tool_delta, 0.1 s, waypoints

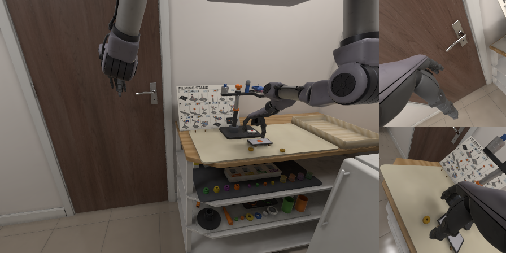R 318 360 793, 0 100 0, -65 0 76, 83, tips 15 -2 124, 25 95 125, 5 95 125, -11 40 66, -27 38 60. L -368 199 957, 0 100 0, 19 0 -98, 96, tips 15 12 123, 26 -105 124, 5 -106 125, -16 -106 122, -40 -102 103. Base. Camera 471, 0 38 92, 100 -1 0

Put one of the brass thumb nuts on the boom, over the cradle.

R504498550500500500501t500499500i500501500m500500500r500500500l500500500 L500500500500500500500 B500500500
